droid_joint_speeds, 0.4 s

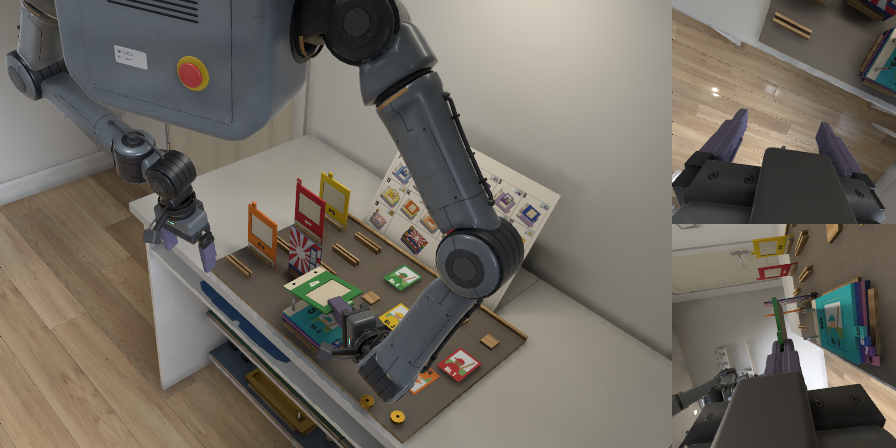R joints -25 46 -68 74 48 50 123, 125 -222 124, 68 72 -16, -7 -15 -99, 3. L joints 24 38 -114 124 12 -82 85, 93 84 165, 17 -3 -99, -22 -98 0, 94. Torso joints 718. Base. Camera -803 -502 1053, 76 24 -60, 36 -93 8

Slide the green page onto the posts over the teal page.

[0.02, -0.15, 0.07, -0.25, -0.03, 0.12, 0.04, 1.00, 0.00, 0.00, 0.00, 0.00, 0.00, 0.00, 0.00, 0.00, 0.000, 0.000, 0.000, 0.000]
